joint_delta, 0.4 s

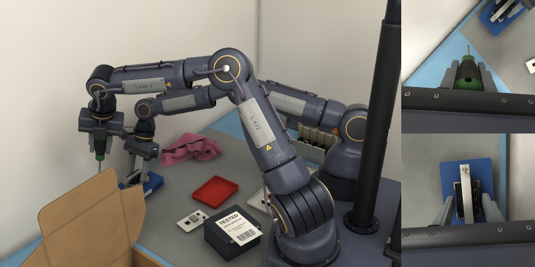R joints -16 83 6 28 -5 67 112, 668 82 66, 3 37 -93, 100 -8 0, 47. L joints -35 51 -70 66 38 68 100, 629 245 275, 29 -3 -96, -78 -58 -22, 32. Torso joints 579. Base. Camera -202 952 939, 49 -70 -52, -83 -55 -5

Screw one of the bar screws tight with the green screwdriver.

R501477499518501505500503 L499499500501500500500468 B500500500
